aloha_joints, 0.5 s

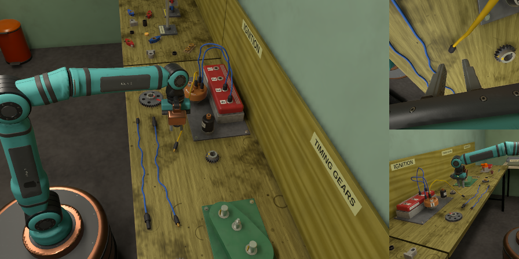R joints -14 2 100 -11 82 111, 649 103 947, -2 -20 -98, 100 -9 0, 30. Camera 513 -836 1884, 16 69 -71, 98 -19 3
[-0.245, 0.027, 1.744, -0.195, 1.437, 1.943, 0.27]

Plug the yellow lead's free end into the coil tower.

[-0.202, 0.036, 1.782, -0.117, 1.412, 2.240, 0.27]
